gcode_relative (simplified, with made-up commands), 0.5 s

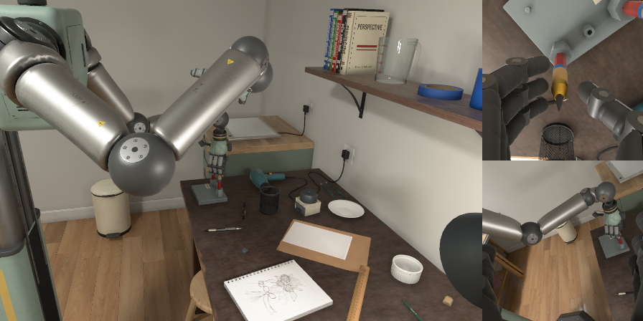R 496 -56 1354, -12 96 -25, 92 1 -38, 126, tips 0 -75 145, 23 74 147, 0 74 147, -23 74 147. L 577 367 901, 1 0 -100, 61 79 0, 27, tips 0 23 144, 23 -20 146, 0 -21 147, -23 -21 147. Base. Camera 313 -984 1520, 24 89 -38, 97 -25 3

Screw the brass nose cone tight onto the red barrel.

T1 G91 G1 X-0.1 Y-0.4 Z0.0
T2 G91 G1 X-1.6 Y-0.1 Z0.5 A-0.6 B0.0 C61.7 S26.5
